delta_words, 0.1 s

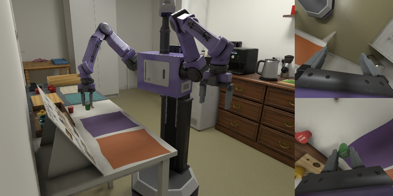R -362 424 1189, 1 99 -14, 100 0 8, 35. L 268 269 776, 0 100 0, 75 0 -66, 94. Base. Camera 503, 0 31 95, 100 -1 0

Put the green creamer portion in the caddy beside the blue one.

R left 38 up 9 near 51 cw 7 close 2 L left 1 down 1 near 1 tipaway 0 B500500500
